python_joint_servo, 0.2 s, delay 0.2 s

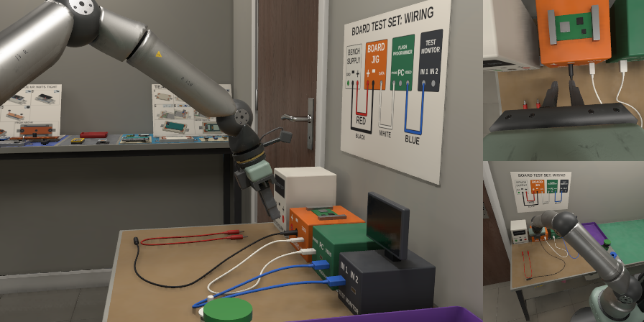R joints 38 51 -32 84 24 32 16, 350 -598 86, 1 -38 -93, -100 0 -1, 22. Torso joints 470. Camera -654 -332 365, 97 -19 -16, -19 -98 0
arm.servo_j([0.671, 0.884, -0.566, 1.469, 0.417, 0.567, 0.273])
arm.gripper.move(0.022)
torso.move(0.470)

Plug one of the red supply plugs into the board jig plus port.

arm.servo_j([0.499, 0.892, -0.599, 1.511, 0.401, 0.554, 0.397])
